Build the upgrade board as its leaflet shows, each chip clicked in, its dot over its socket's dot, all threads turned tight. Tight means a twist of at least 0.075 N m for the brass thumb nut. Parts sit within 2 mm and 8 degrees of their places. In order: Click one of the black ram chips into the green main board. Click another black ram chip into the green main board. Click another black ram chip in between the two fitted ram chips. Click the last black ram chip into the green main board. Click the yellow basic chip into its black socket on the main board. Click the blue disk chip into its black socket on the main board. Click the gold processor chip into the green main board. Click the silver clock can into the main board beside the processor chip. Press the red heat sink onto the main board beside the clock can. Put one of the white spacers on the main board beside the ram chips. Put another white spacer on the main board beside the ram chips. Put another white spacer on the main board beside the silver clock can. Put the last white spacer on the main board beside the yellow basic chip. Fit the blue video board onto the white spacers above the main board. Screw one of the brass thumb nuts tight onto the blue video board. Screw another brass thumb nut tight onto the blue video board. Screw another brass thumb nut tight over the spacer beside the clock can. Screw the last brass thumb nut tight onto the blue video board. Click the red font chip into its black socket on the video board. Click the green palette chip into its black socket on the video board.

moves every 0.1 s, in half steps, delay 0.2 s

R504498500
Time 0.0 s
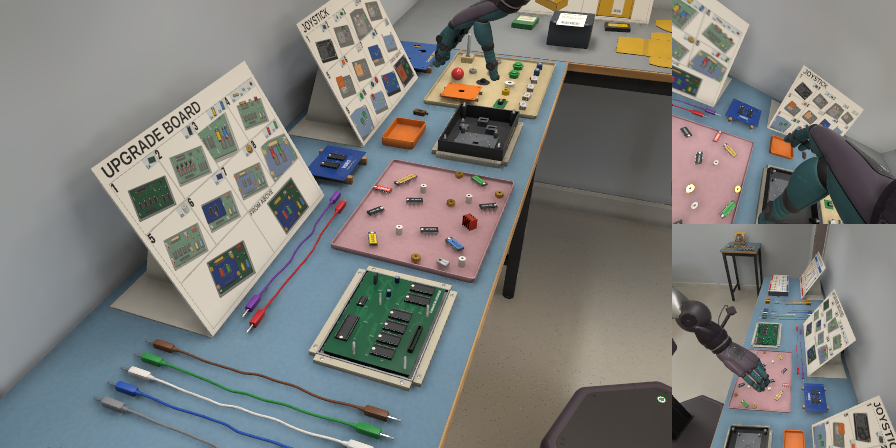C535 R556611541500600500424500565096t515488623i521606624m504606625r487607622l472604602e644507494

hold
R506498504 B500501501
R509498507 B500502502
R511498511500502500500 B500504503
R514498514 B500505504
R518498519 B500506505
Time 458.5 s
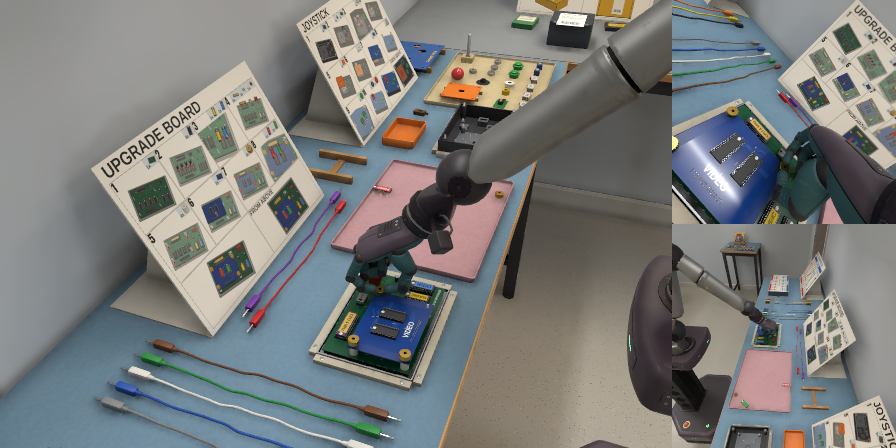C535 R512664444501600500404501526003t518533606i518559608m506545563r490542556l478541551e602552425

R504500500502556500500e493528390
R504500500502568500500
R506500500502590500500
R504500498502612502500e474588337
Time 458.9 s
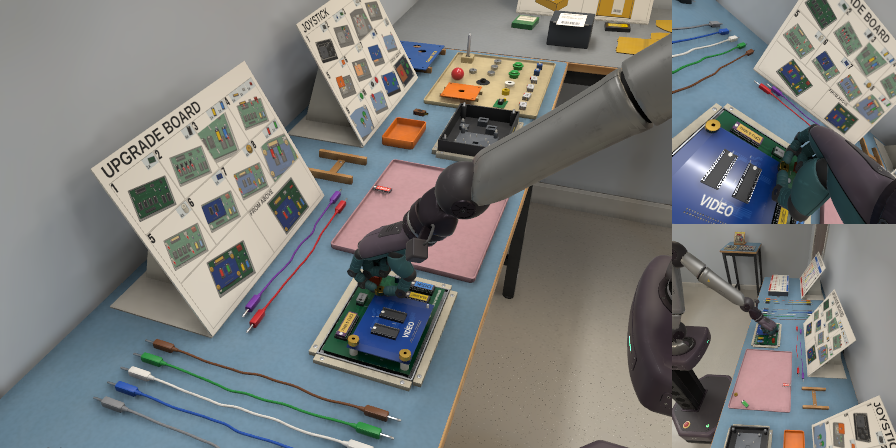C535 R512664444501600500417501556004t518533606i518559607m506545563r490543556l478542551e600556408

R504498498502630502500
R504498496504636504500t500503499i501495498
R502498496504624504500t500501499i500498499
R502498496502596502500t500499500i500501500
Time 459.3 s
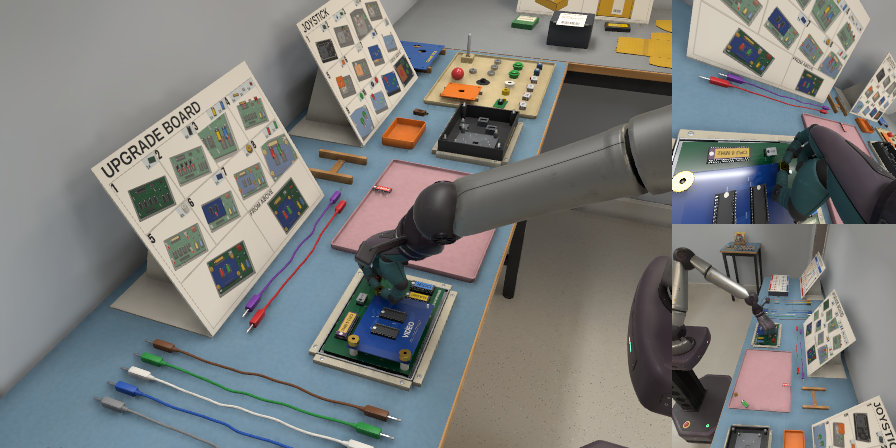C535 R513664444501600499463501593004t518533606i518558608m506545563r490543556l478542551e595571384

R502498498500536502500t501496501i500503500
R502498502500478500500t500495500i499504500
R502498504500420500500t500496500
R502498504500384500500t500499500i500503500m500499503r500499502l500499501
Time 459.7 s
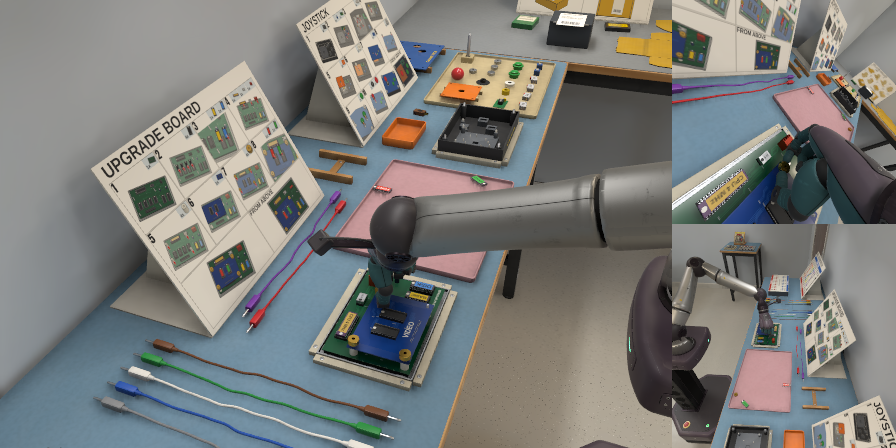C535 R512664443501600500490500599009t518529607i518562608m506545563r490543556l478542551e590579379

R500498504498370500500i500502500m500499506r500497503l501498505
R500500502498368500500t500501500r500499505l500499503
R500498500498388502500m500500506r500499503l501498506
R500494500500412504500m500500506r500501505
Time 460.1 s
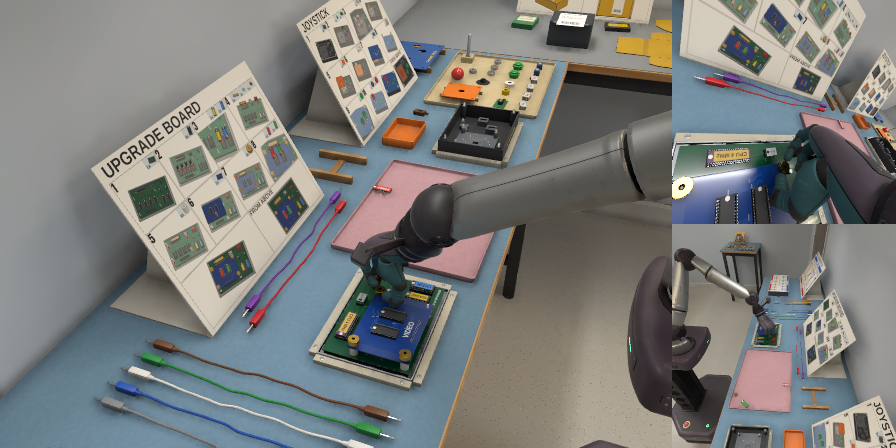C535 R512665444503600500428502570010t518529607i518565608m506543568r490541560l478541555e598563394

R500492498500430504500r500499505e517458617
R500494500500442504500m500500503r500499505l500500502e513470607
R500496502498444502500
R502498502498446502500l500500501e509484614
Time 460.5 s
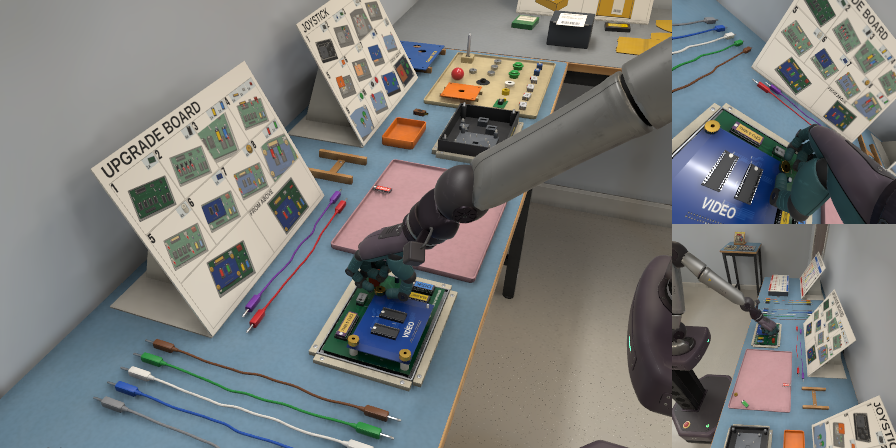C535 R512665444501600501407501536010t518529606i518565608m506543573r490540565l479539559e601554415

R500496502498446502500m500500501
R500494500500448502500
R500494500500448502500e508502598
R500494502500446500500
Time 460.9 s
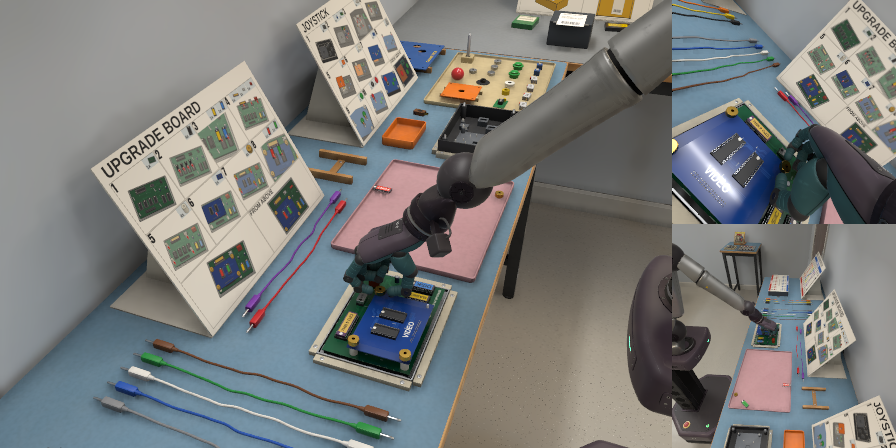C535 R512665444501600500401501511010t518529606i518565608m507543574r490540566l479539559e602552433

R502496500498446500500e501510578
R500498500498430500500
R500496498498410502500
R500496500498388502500t499505500i500495500
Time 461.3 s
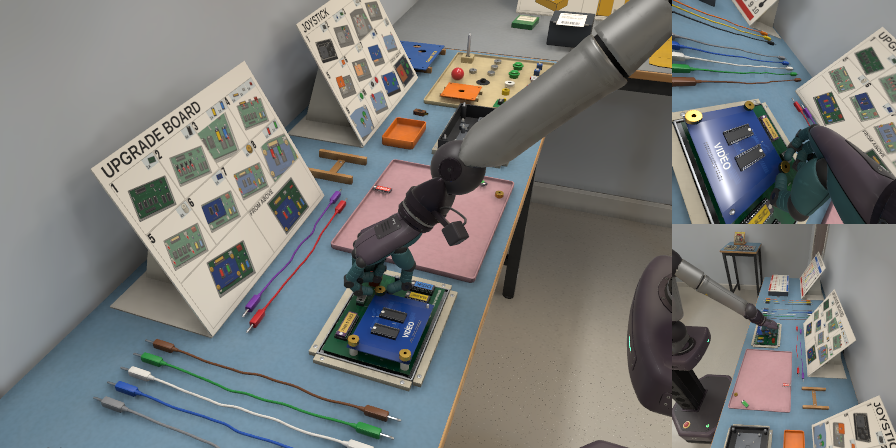C535 R512664444501600501402501480010t518529606i518565608m507543574r490540566l479539559e602553447

R500496500498370502500e456552603
R500498500498360502500i501495500
R500498500498354500500t500498500i501495500
R502500500498360500500i500495500
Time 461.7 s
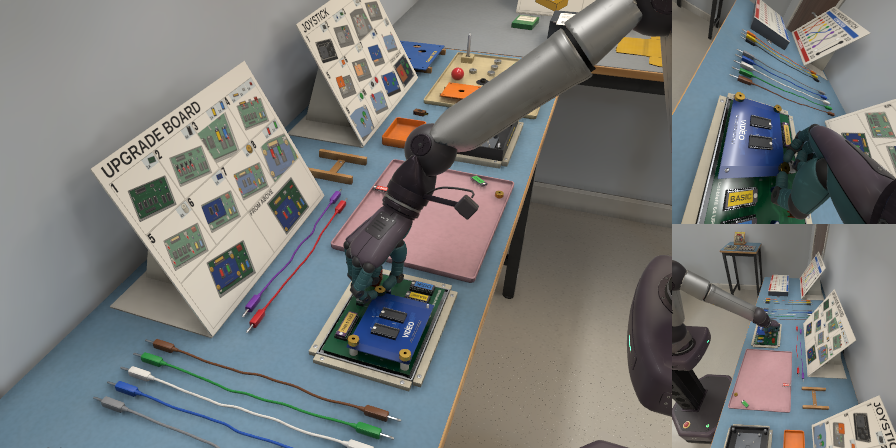C535 R511664443500600501435501424005t517532607i518560608m507543574r490540566l479539559e597560463

R502500500500378498500i500497500
R504502502500406498500t500503498i500498498m500500499r500500499
R504502504500444498500t501506497i501496496m500500497r500500497l500500498
Rt501508497i502494496l501500497
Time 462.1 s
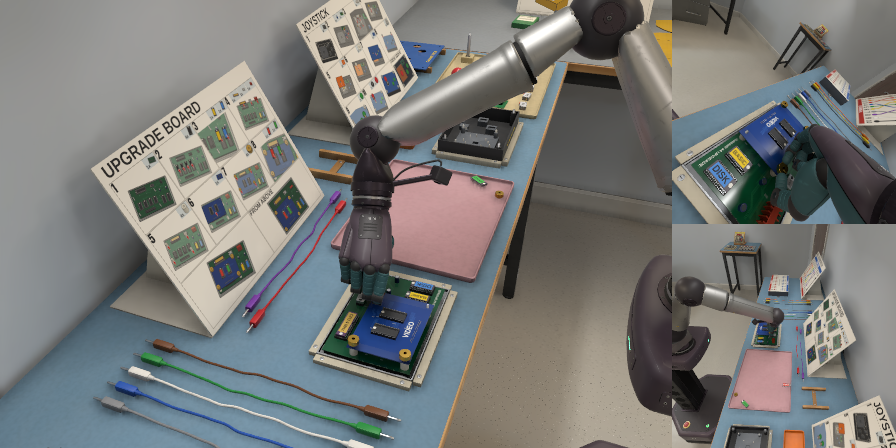C535 R511664443500600500500500400006t517530607i518558609m507543574r490540566l479539559e585571471

Rt500506498m500500497r500500497
R504500502i501492496m500500497r500500497l501501497
Rm500500497r500500497
Rt501505498m500500497r500500497l500501498
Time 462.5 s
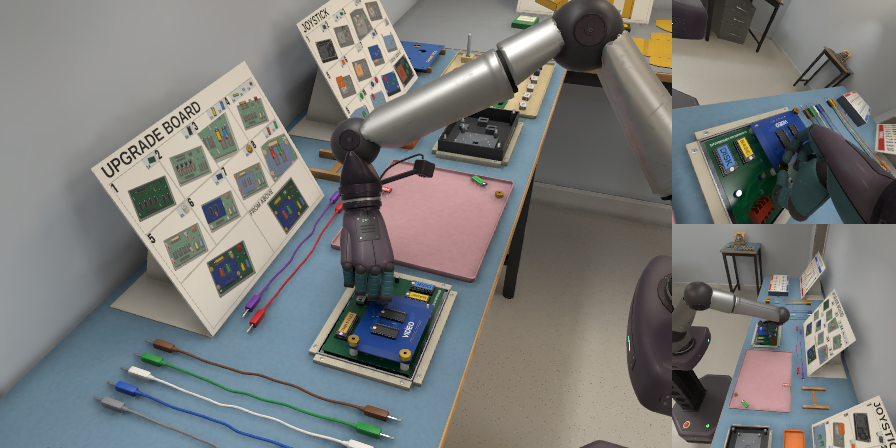C535 R511664443500600500512500401003t517533606i518559608m507543570r490540562l479540556e583574472

R502500502502520500500m500500497r500500497l500500498
R502500502502546500500
R502500504502584500500m500500497r500501497l500501498
R504500504500614500500
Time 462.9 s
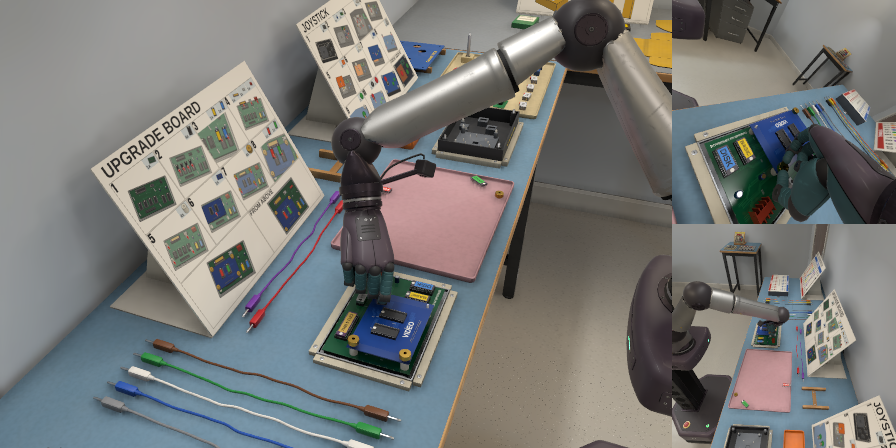C535 R511664443501600500504500400003t518533606i518559608m507543567r490540559l479540554e584572472

R504500504500636502500
R504500504500646502500m500501498r499501499l500501499
R506500504500644502500
R506502504502636500500
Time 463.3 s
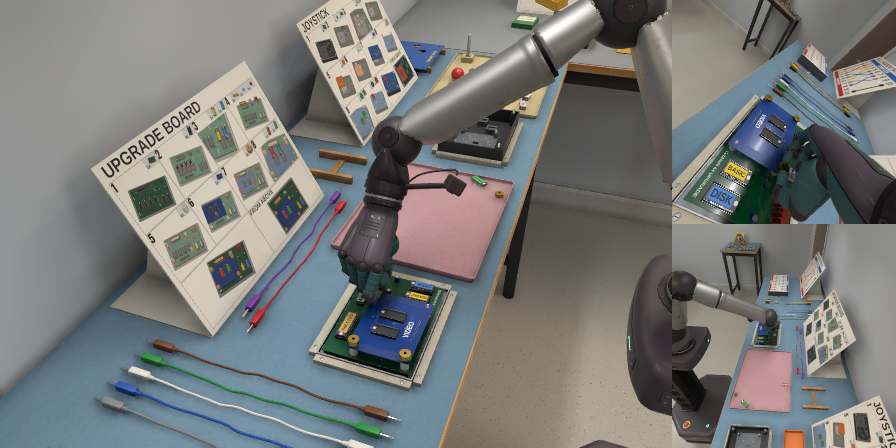C535 R511664444501600500440501420003t517533606i518559608m507544564r490541557l478541552e596561466

R506502502502620500500m500501499r500502499l500500499
R506500502500596502500
R506500500500574502500
R506500500500560502500e503488414
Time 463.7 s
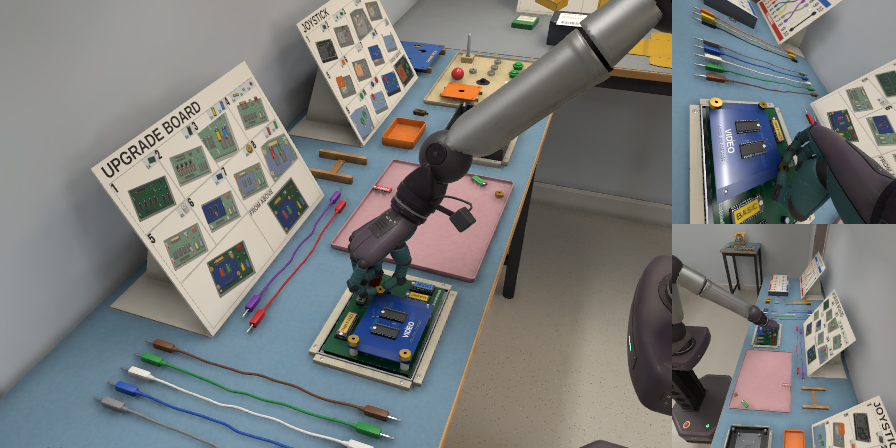C535 R511664444501600500403501476004t518533606i518559608m507545563r490543556l478542551e602553449

R506502500502556500500
R506502500500554500500e496498404
R506502498500554500500
R504502498500554500500e493508392
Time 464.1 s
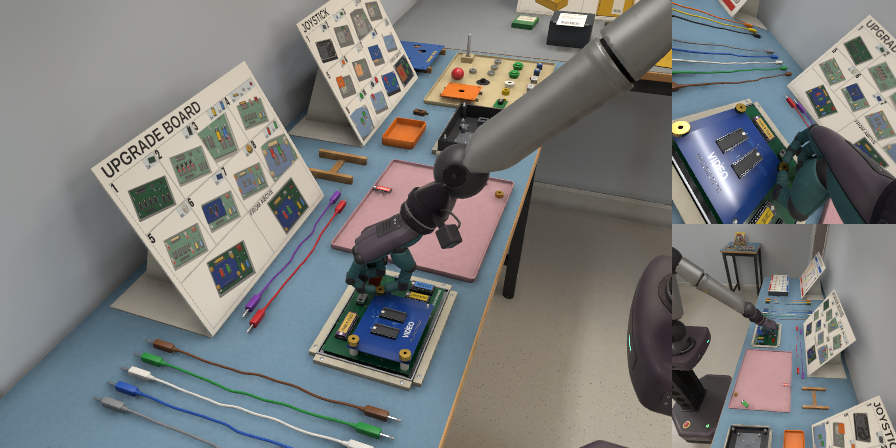C535 R512664444501600500400501509004t518533606i518559608m507545563r490543556l478542551e602551434

R504500498502554500500
R504500498502554500500e491520388
R504500498502554500500
R504502500502562500500e489536384
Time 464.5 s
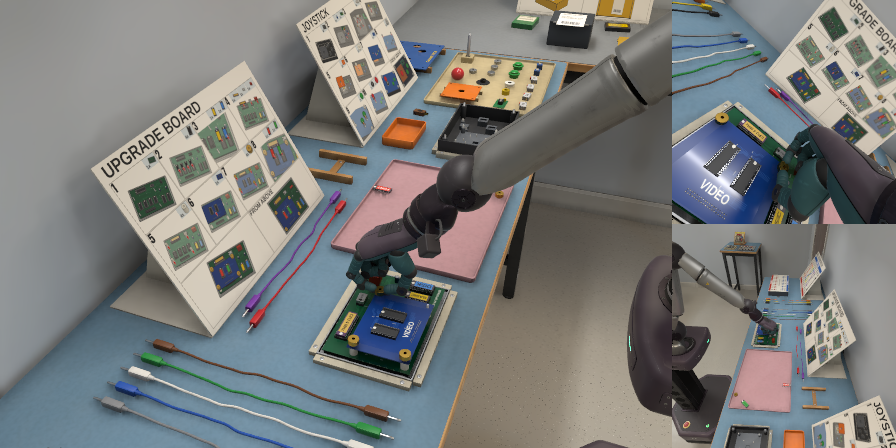C535 R512664444501600500409501541004t518533606i518559608m507545563r490543556l478542551e601553418

R504502500502584500500
R504500498502608500500
R504500498504628502500
R504498496504636502500t500504498i501494498e446618365
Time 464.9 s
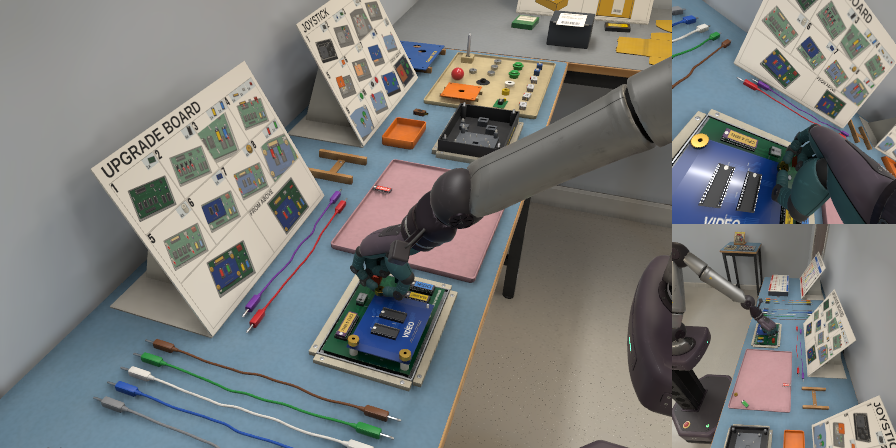C535 R512664444501600499431502572004t518533606i518559607m507545563r490543556l478542551e599561397

R502498496504624502500t500501499i500498499
R502500496502600502500t500499500i500501500
R502500498502542500500t501496500i500503499
R502500500500484500500t501495501i500504499
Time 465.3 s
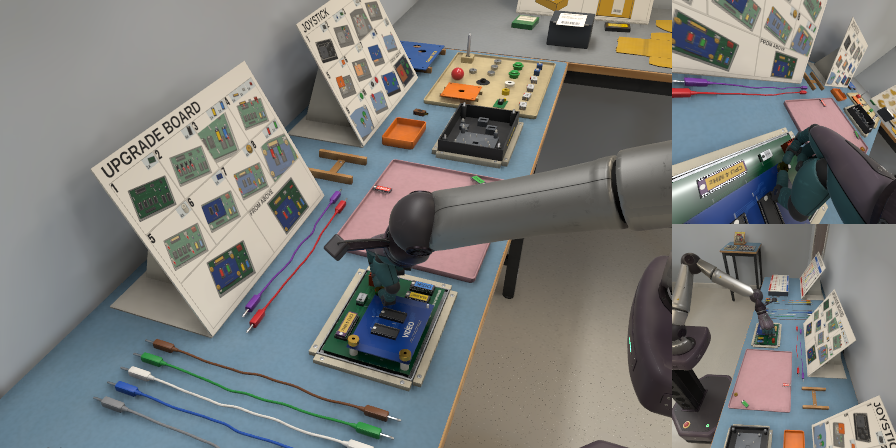C535 R513664443500600500497500600005t517533606i518560608m507545563r490543556l478542551e590577379

R502498502500424498500
R502498504498386500500t500499500i499503500m500499502r500499502l500499501
R502500504498370500500i499502501m500499506r500497503l500499504
R500500502498368500500m500498507r500496505l500499503
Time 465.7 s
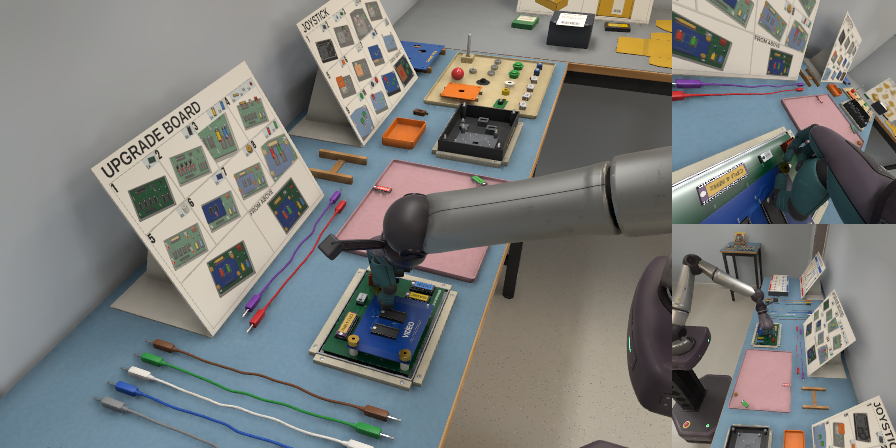C535 R512664444501600500460501591011t518528607i518564607m507545564r490543557l478541551e594572383

R500498500500386502500t499500500m500499507r500499506l501499505
R500494498500408504500i500501500m500500506r500500505
R500494498500430504500r500500503l500500503e517458617
R500494498500440502500r500500502l500500502
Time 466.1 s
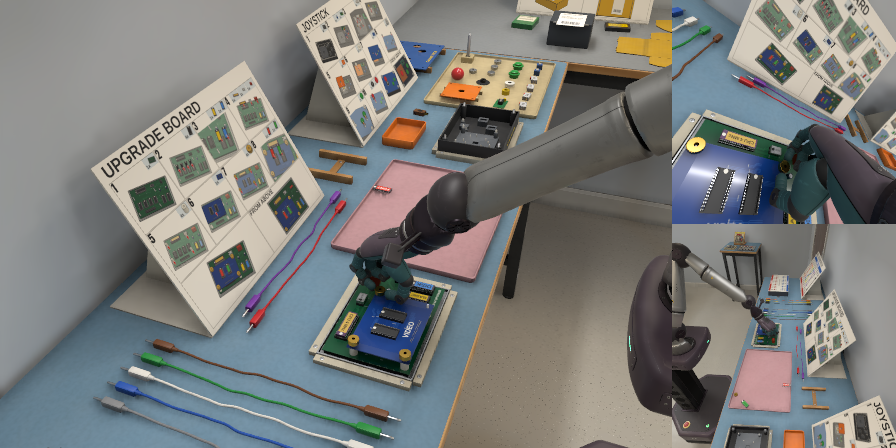C535 R512665444501600500414501551010t517529606i517565608m507543572r490540563l478540557e600556407

R500496500500446502500r500500502l500500502e508478604
R500496502500446502500
R500496502500446502500e509490610
R500496502500446502500r500500501l501499501
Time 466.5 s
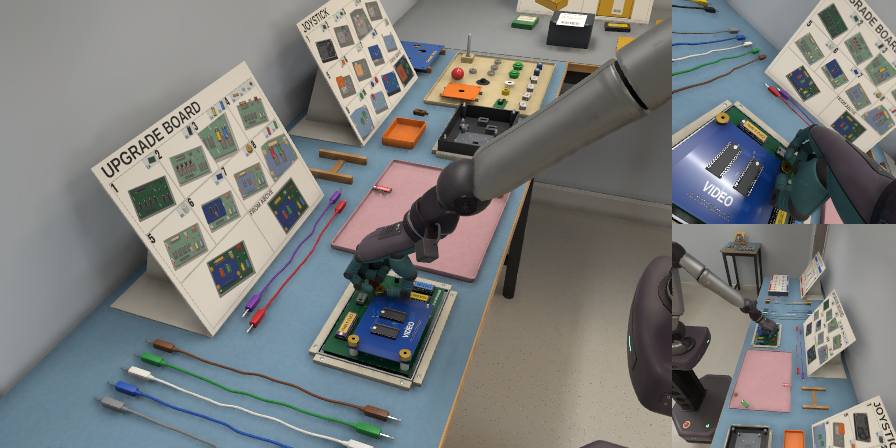C535 R512665444501600500403501523011t517529606i518565608m507544574r490540565l478540559e601552424

R500496502498448500500e508502598
R500494502498448500500
R502496500498448500500e503508578
R502498498498436500500
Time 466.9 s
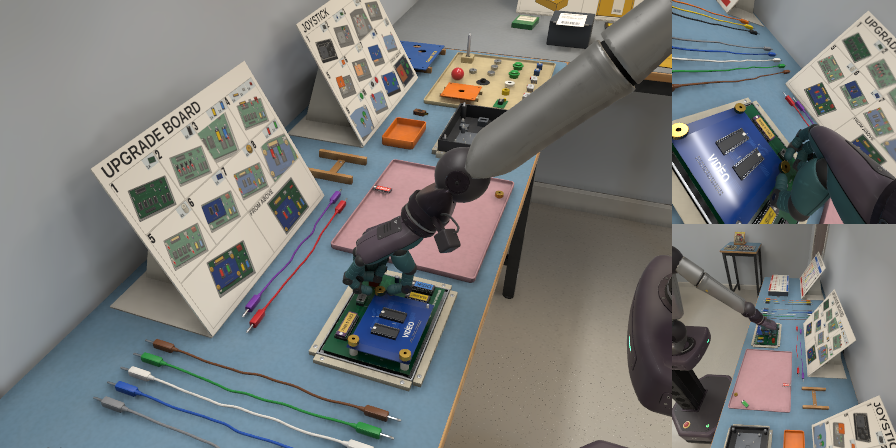C535 R512664444501600501400501494011t517529606i518565608m507544574r490540566l479539560e603552440

R500498498498414502500
R498496500498392502500t500505500i500495500e479538610
R498494500498374502500
R500496500498362502500i500495500
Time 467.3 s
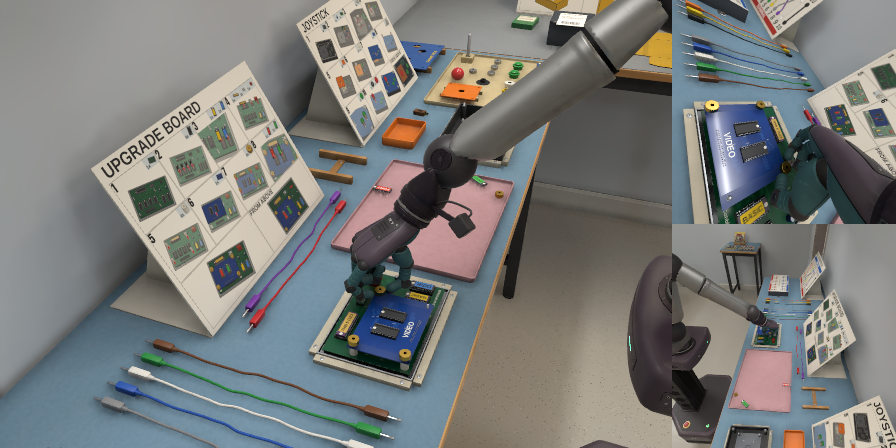C535 R511664444501600501414501449008t517531606i518563608m507544574r490540566l479539560e601555456

R502498498498354500500t500498500i501495500
R502500500498356500500i501495500
R502500500500374498500i501495500
R504502502500406498500t500501499i500499499
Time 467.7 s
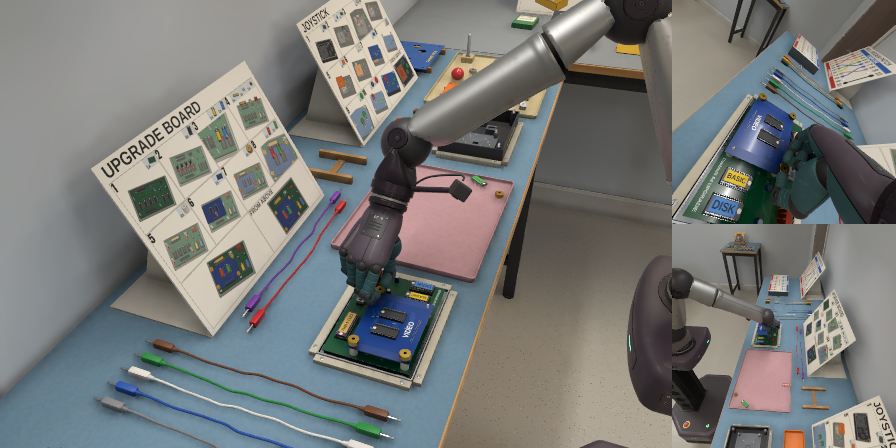C535 R511664443500600500467500406006t518530607i518558608m507544574r490540566l479539560e592566470

R504502504500464498500t500504498i500497497m500500499r500500499l500500499
R504500504500524500500t501507497i501494496m500500497r500500497l500500497
R504500504500582500500i501494497l501500497
R504498506500618500500i501493497m500500497r500500497
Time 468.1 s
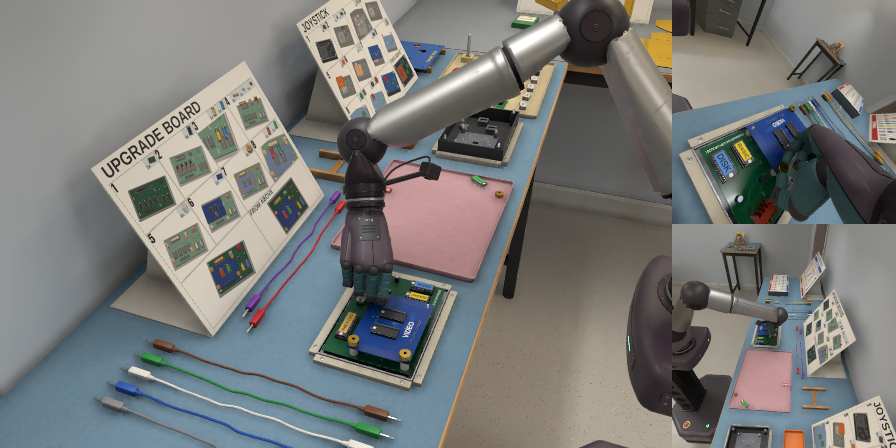C535 R511664443500600500494500400004t518532606i518558608m507544572r490540564l479539558e586572472

R504500506500640500500m500500497r500500497l501501497
R506500506500646500500m500500497
R506500504502642500500m500500497r500500497
R508502503502634500500i502492496m500500497r500500497l500500498
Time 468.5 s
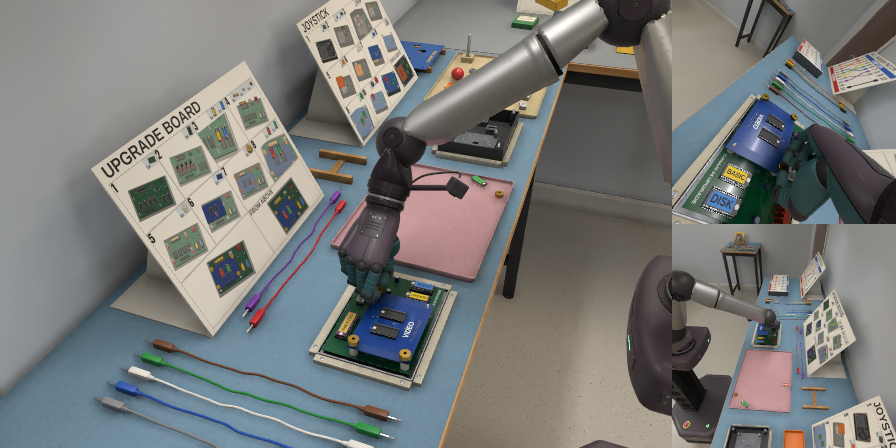C535 R511664444500600500436500423003t518533606i518558608m507544569r490540561l479540555e597561466

R508502501502614500500
R508500501500592502500t500504498i501493496m500500497r500501497l500500498
R506500500500572502500
R506502500500560502500e501488412
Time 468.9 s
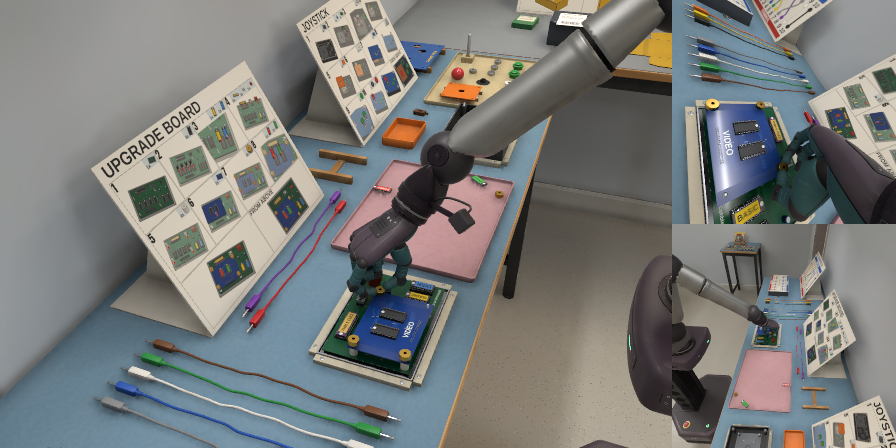C535 R511664444501600500402501478003t518533606i519559608m507544565r490540558l479540553e602553448

R506502500500556502500m500501498r499501499l500501499
R506502500500554502500e496498400
R506500500500554500500e493504390
R506500500502556500500r500502499l500501499e493510386
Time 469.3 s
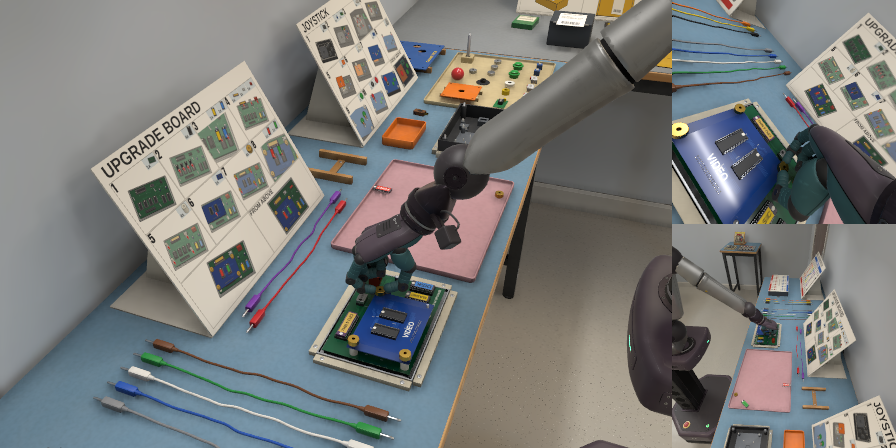C535 R512664444501600500401501514004t517533606i518559608m507545563r490541557l478541551e602551434

R504500500502556500500
R504500498502556502500
R504500498500556502500e493526394
R504500500500570502500
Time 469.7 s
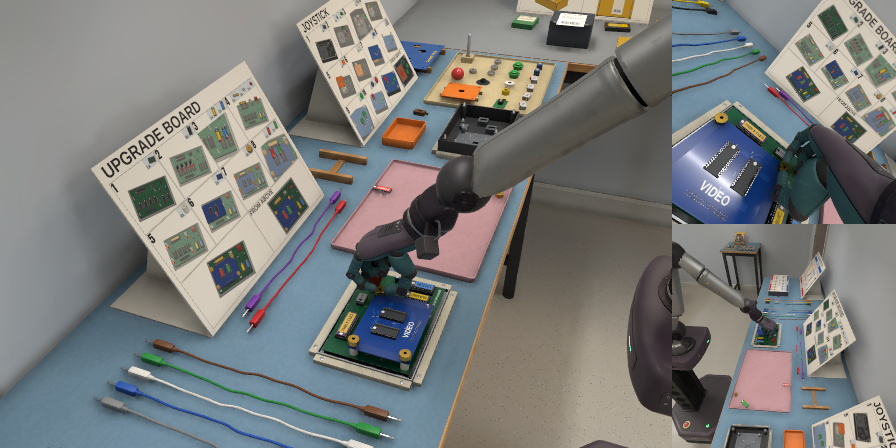C535 R512664444501600500409501542004t517533606i518559608m507545563r490543556l478542551e601553417

R504500500502592500500
R504498498502616500500
R504498496504632502500e456610344
R504498496504636504500t500502499i501495498
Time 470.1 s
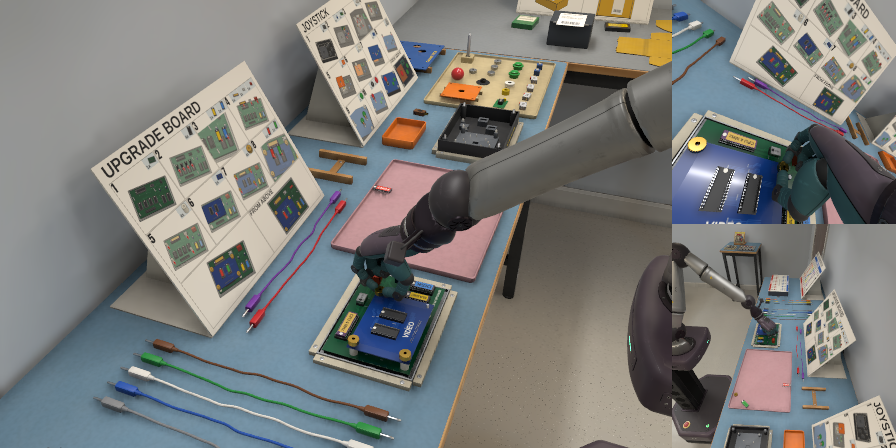C535 R512664444502600499442502581004t518533606i518559608m507545563r490543556l478542551e598562395

R502498496504620504500t500501500i500499500
R502498498502584502500t500498500i500502500
R502498500500526502500t500495501i499504499
R500498502498466500500t501495500
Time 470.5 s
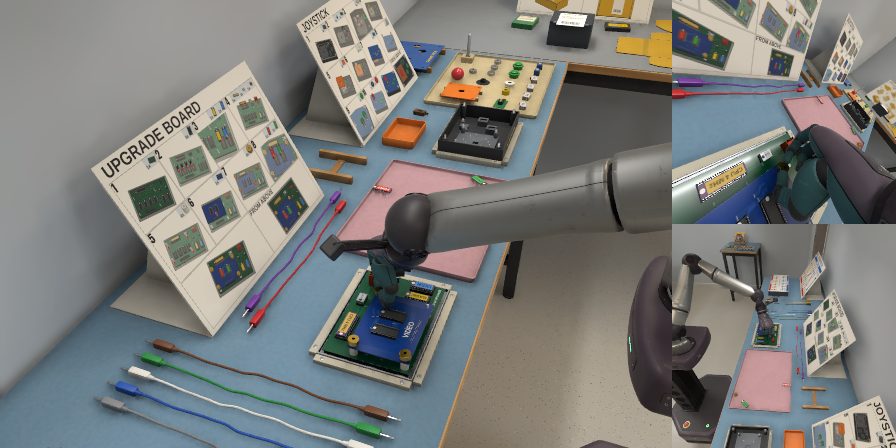C535 R513664443501600501495499600005t517533606i518560608m507545563r490543556l478542551e590578380

R502498504498412500500
R502498504498380500500t500500499i499502500m500499504r500499504l500499503
R502500504500368500500t500501500m500499506
R500500502500370502500r500498507l501498506
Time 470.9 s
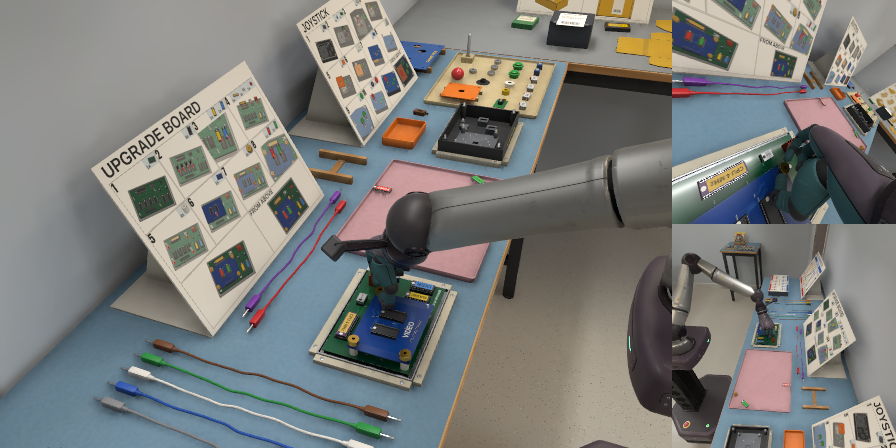C535 R512664444502600500455501589011t518528606i518564607m507544564r490542558l478541552e595570385

R500498500500392504500i500501500m499500506l500499503
R500494498498416504500m499500506r500500503e522444633
R500492498498434504500r500500502l500500502
R500494500500442502500r500500502
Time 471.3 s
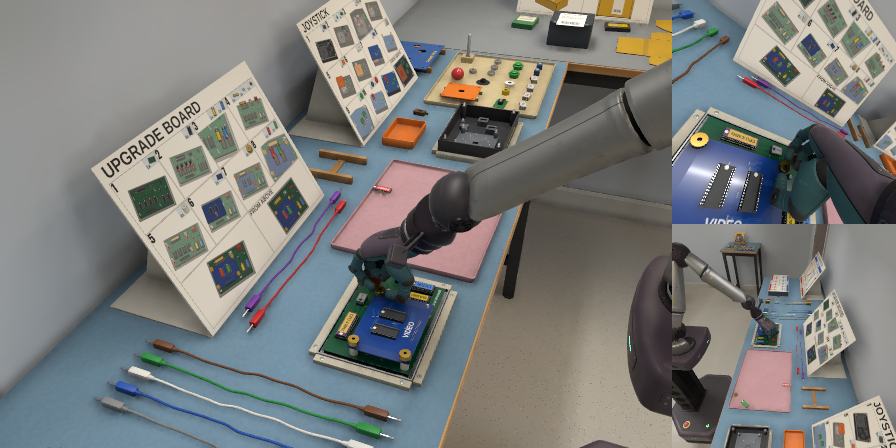C535 R512665444501600500413501549010t518529606i518565607m506544572r490541563l478540556e600556408

R500496502500446502500e511480610
R500496502500448502500m500500501r500500502l501500502
R500496502500448502500r500499501e509492606
R500496502500448502500
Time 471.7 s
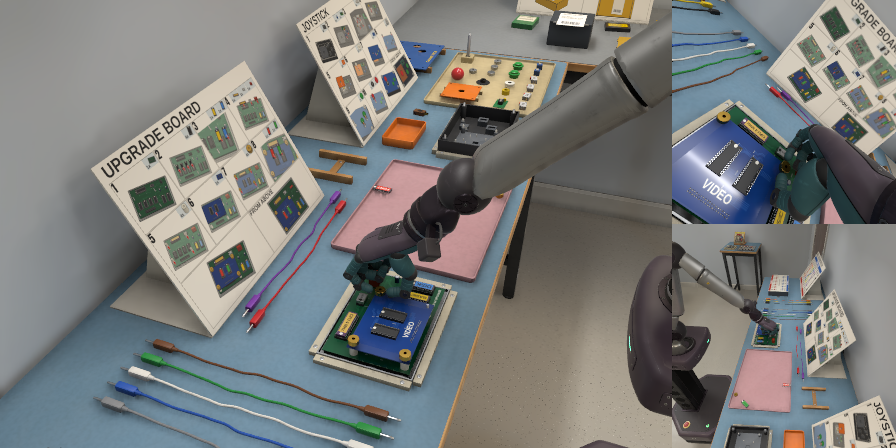C535 R512665444501600501402501520010t518529606i518565607m506543574r490541566l479540558e602552426

R500494502498448500500l500499501e506502598
R502496500498448500500
R502496500498446500500e501510580
R502498500498430500500
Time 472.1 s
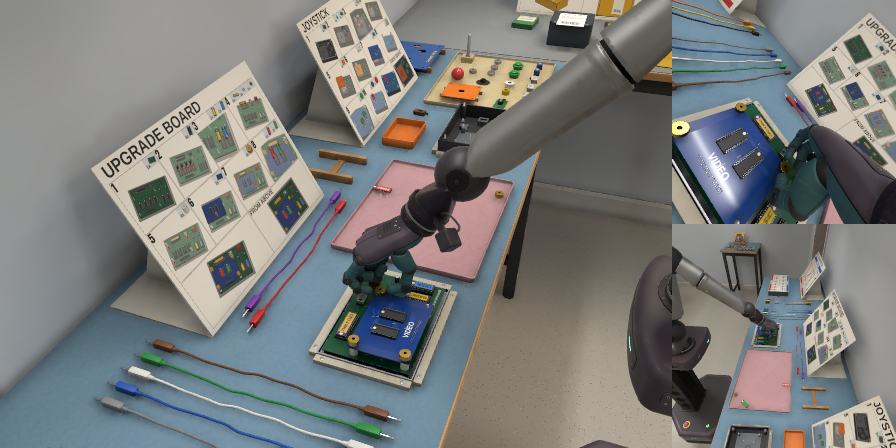C535 R512664444501600501400501492010t518529606i518565607m506543574r490540566l479539560e603552442

R500496500498410502500
R498496500498390502500t500505500i501495500e477542610
R498496500498372502500
R500496498498360502500i500495500
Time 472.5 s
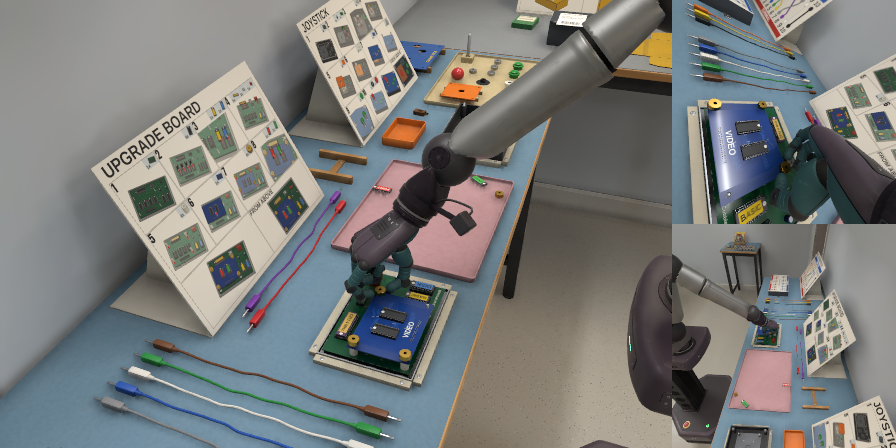C535 R511664444501600501416501445007t518531606i518563608m506543574r490540566l479539560e601556457

R502498498498354500500t500498500i500495501
R502500500498360500500i500495500
R502502500500378498500i500495500
R504502502500408498500t499501499i500499499
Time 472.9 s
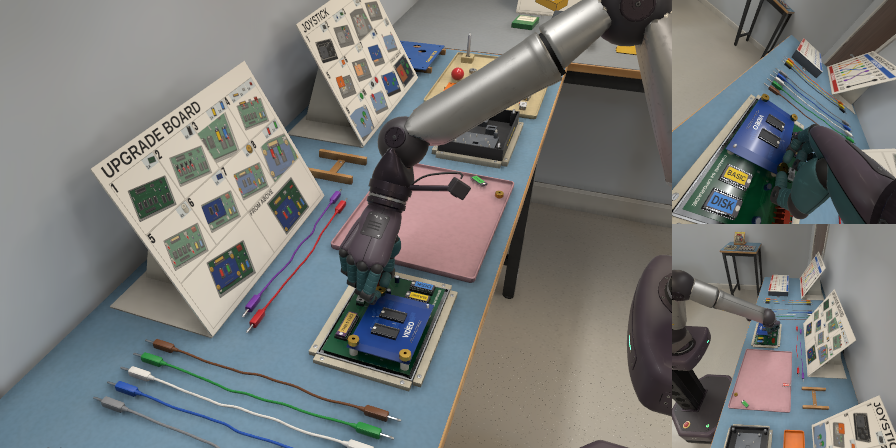C535 R511664443500600500479500402006t518530607i518558609m506543574r490540566l479539560e591567471

R504502502500444498500t500504498i501496497m500500499r500501499l500501499
Rt500507497i501494496m500500497r500500497l501500497
Rt501507497i502493496
Ri501492496m500500497r500500497l501501497
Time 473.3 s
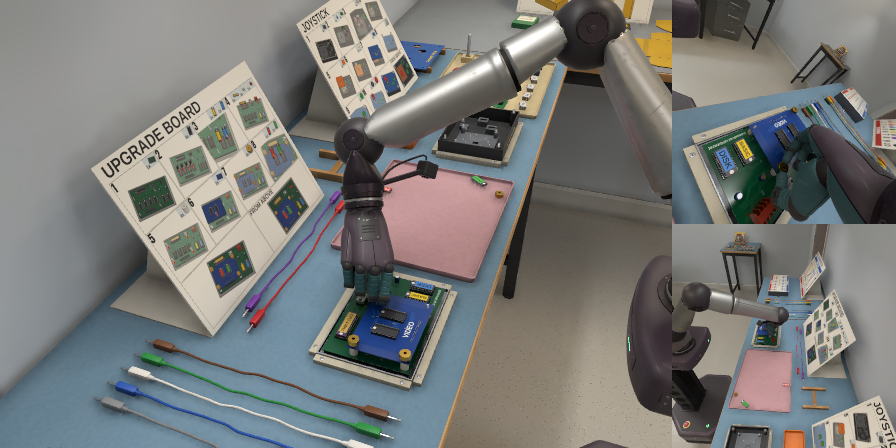C535 R511664443500600500511500401004t518532606i518558608m506544573r490540565l479539559e583574473

Rm500500497r500500497l501501497
Rt500505498m500500497r500500497
R504500502500522500500m500500497r500500497l500500498
R502500504502548500500
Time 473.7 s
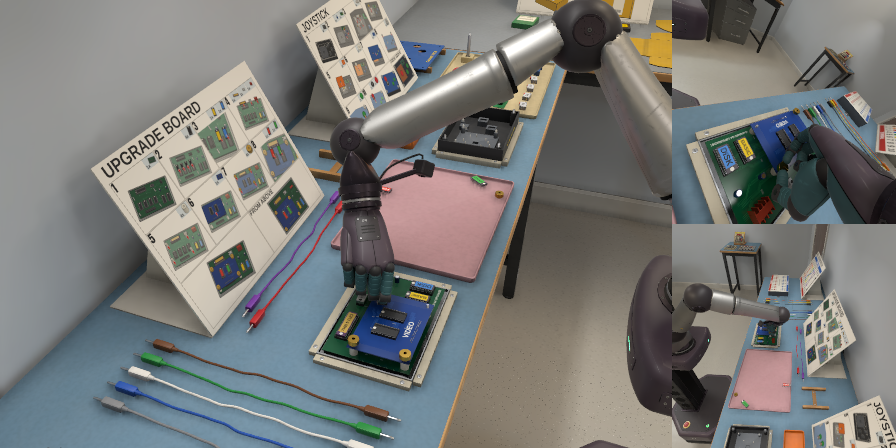C535 R511664443500600500512500401003t518533606i518559608m506544569r490540561l479540555e583574473

R502500504502584500500m500500497r500501497l500500498
R504500504502614500500e572432463
R504500504500636502500m500500497l500501498
R504500504500646502500
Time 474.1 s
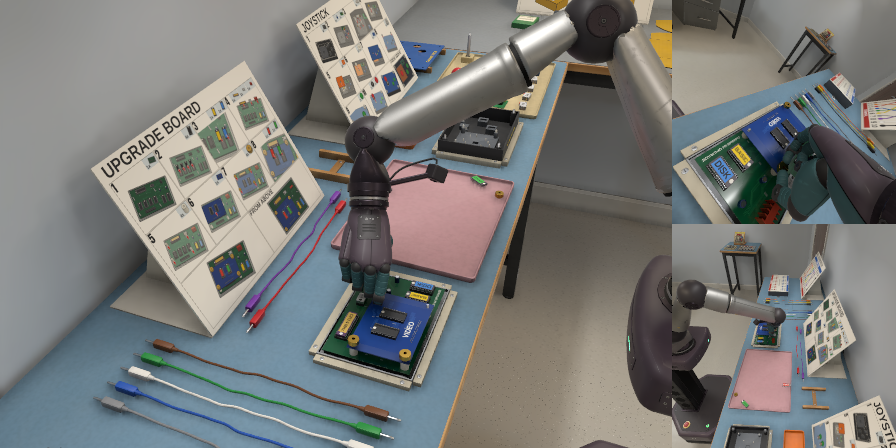C535 R511664443501600501476501403003t518533606i518559608m506544566r490541558l479540553e590568471

R506500504500644502500m500501498r499501499l500501499
R506502504502636500500
R506502504502620500500
R506500502500596502500m500501499r500501499l500501499
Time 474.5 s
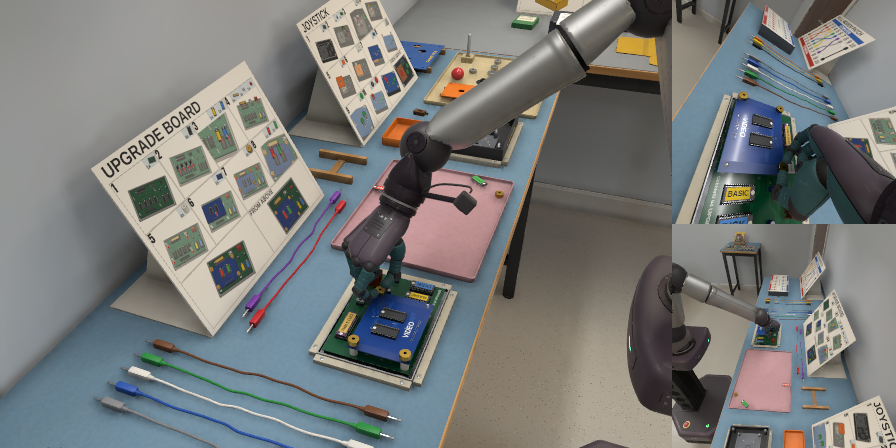C535 R511664444501600500410501456003t518533606i518559608m506545563r490541557l478541552e601557458

R506500502500576502500
R506500500500562502500e503486414
R506502500500556502500
R506502500500554502500
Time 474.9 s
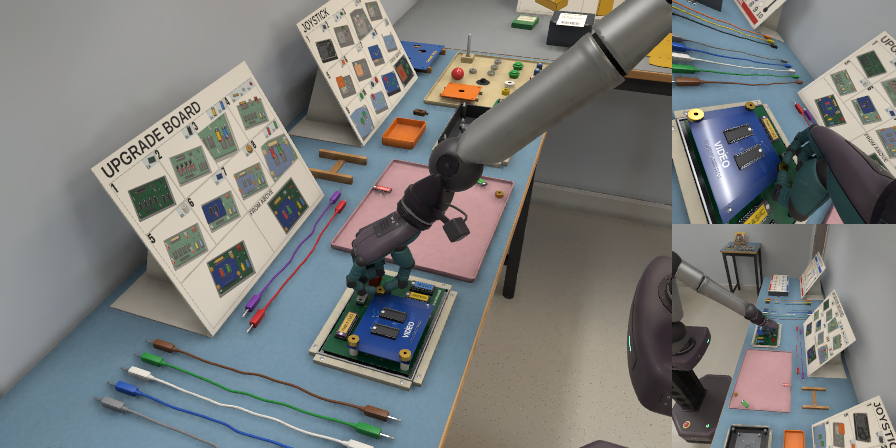C535 R511664444501600500400501493004t518533606i518559608m506545563r490542556l478542551e603552442

R506502500500554500500e493502392
R504502498502554500500e491508386
R504500498502554500500
R504500498502554500500e491520388
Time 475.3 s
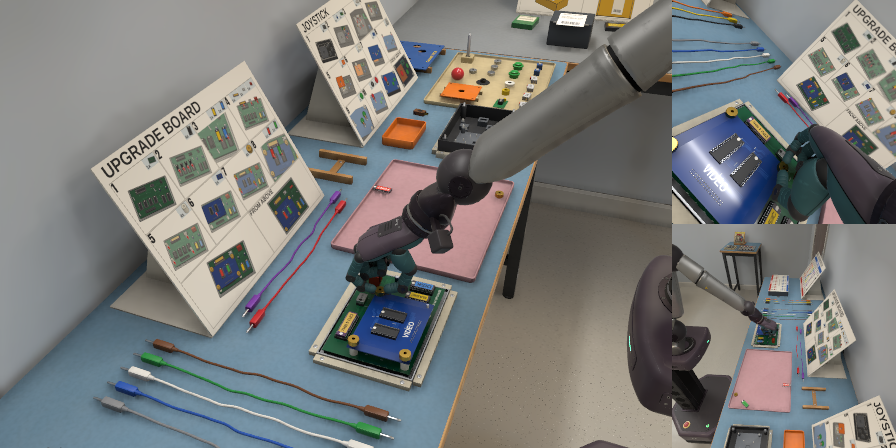C535 R512664444501600500404501526004t518533606i518559608m506545563r490542556l478542551e602552427

R504500498502556500500
R504502500502564500500e489534384
R504502500502586500500
R504500498502608502500
